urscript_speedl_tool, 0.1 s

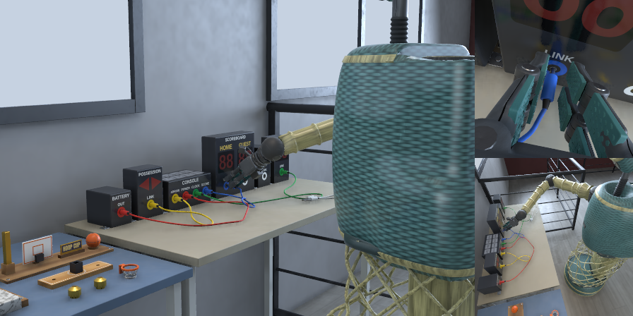R -16 445 2319, -62 60 51, 63 -1 77, 23. Base. Camera 515, 0 15 99, 100 0 0

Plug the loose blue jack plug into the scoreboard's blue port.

speedl(in_tool([-0.075, -0.009, -0.046, 0.00, 0.00, 0.00]), a=5)
rq_move(203)
set_base([0.000, 0.000, 0.00])
